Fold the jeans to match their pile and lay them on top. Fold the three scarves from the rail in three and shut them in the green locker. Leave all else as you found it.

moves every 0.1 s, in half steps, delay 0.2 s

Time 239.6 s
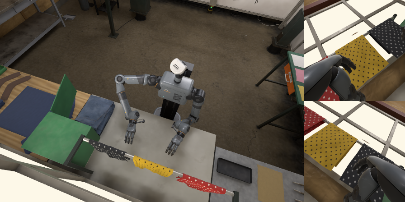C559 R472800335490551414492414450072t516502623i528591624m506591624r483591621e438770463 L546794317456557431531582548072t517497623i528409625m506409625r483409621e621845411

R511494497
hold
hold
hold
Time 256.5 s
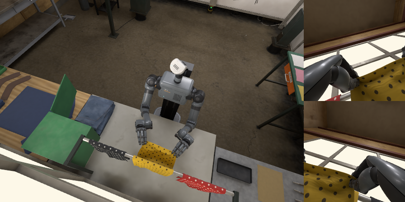C559 R498744317514491401499400509000t517537624i524549625m506549625r487547621e496832427 L547744302432491427494600493000t516462623i524450625m506451625r487452621e608836390

R504422512497504501500 L503420511
R503422511496506501500 L501420511497496501500
R503422509496506499500 L503422509497494501500e466460468
R505420510496506499500e502456463 L503422509497494501500e481456462
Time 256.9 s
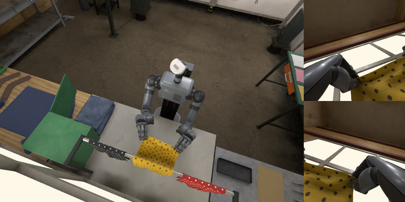C559 R499727320512489401499401510000t517537624i524549625m506549625r487547621e498826418 L547727305434489425493599492000t516462623i524450625m506451625r487452621e598829383

R505420510 L503420509497494503500e492452460
R503422509497504501500 L501420511497496503500e497448459
R503422511496506499500 L503420511497496501500e503446459
R505420510496506499500e502446469 L503420511497494501500e507442458
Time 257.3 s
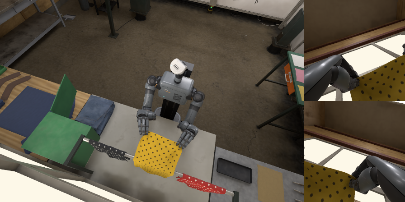C559 R499709322508487401499401513000t517537624i524549625m506549625r487547621e499816410 L548709307438487423492599490000t516462623i524450625m506451625r487452621e593819375

R508420509497506501500e480442472 L503420509497494503500e499440464
R503420509497506501500e474440477 L501422509497496503500e486440472
R501420511496504499500e475436479 L501420511497496501500
R503420511496504499500e471434484 L500420513497494501500
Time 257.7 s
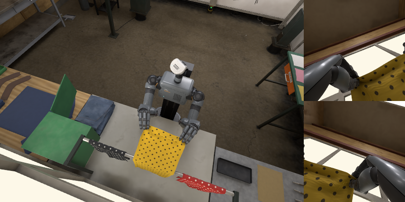C559 R500691324504485401500401515000t517537624i524549625m506549625r487547621e498804403 L549691309441485421491599488000t516462623i524450625m506451625r487452621e594806366

R506420513496504501500e468430487 L502420513497494501500
R506416513496504501500e465424493 L504416514497496501500
R504410512e477416492 L504408512497498503500
R504404514498502499500e497410491 L504402514497498503500
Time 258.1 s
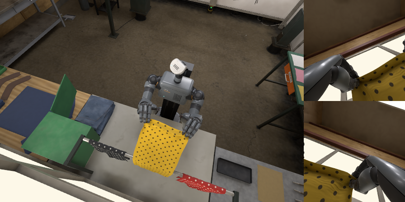C559 R500673326500482402500402518000t517537624i524549625m506549625r487547621e492789399 L549673311444483419491599486000t516462623i524450625m506451625r487452621e589792362

R506398515496502501500 L503398516497498501500
R508396515496502501500 L505396516497498501500
R508398515496502501500 L505398516497498503500
R506404515 L503404516495498503500
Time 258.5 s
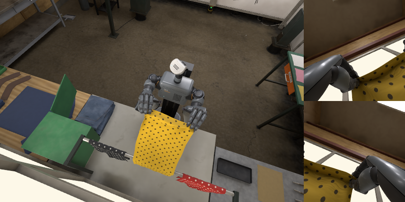C559 R501655328498481402500402519000t517537624i524549625m506549625r487547621e490769397 L550655313445481418490598484000t516462623i524450625m506451625r487452621e587772360

R504412514497502501500 L502412513496496501500
R503426511496504501500 L501426511497496501500
R503442509 L501440509497498503500
R504462506498502499500 L503460505
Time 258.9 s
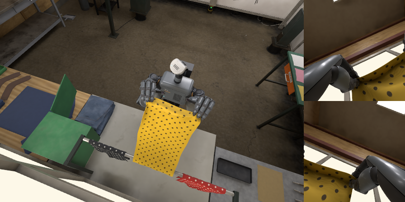C559 R502630331497478402501402522000t517537624i524549625m506549625r487547621e494749400 L551630316447478418489598481000t516462623i524450625m506451625r487452621e586752363

R501480503500504500500 L501482503500498500500
R499508497504504499500 L500510500505496497500
R497536495509502499500 L499534496508496494500
R496562492513502498500 L496560492510496495500
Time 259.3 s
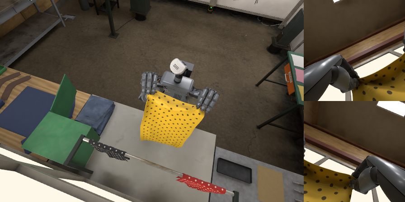C559 R502621333495477403501403523000t517537624i524549625m506549625r487547621e498740402 L551621318449477417488597480000t516462623i524450625m506451625r487452621e585743366

R497580491513504498500 L497580491511498493500
R496592488513504500500e468578487 L496594488511498493500
R498600487513502500500e467580491 L498600487513496494500
R497598489513502498500 L496598488513496494500
